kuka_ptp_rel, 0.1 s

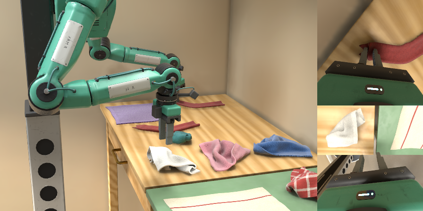R joints -33 25 15 129 29 -99 -5, 253 -398 297, -2 1 -100, 18 -98 -1, 38. L joints 13 30 -13 70 28 -72 38, 552 463 156, 12 7 -99, 58 -82 1, 17. Torso joints 885. Base. Camera -136 -1748 846, 25 92 -30, 97 -26 0

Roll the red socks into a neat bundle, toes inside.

L: GRIP(11.0)
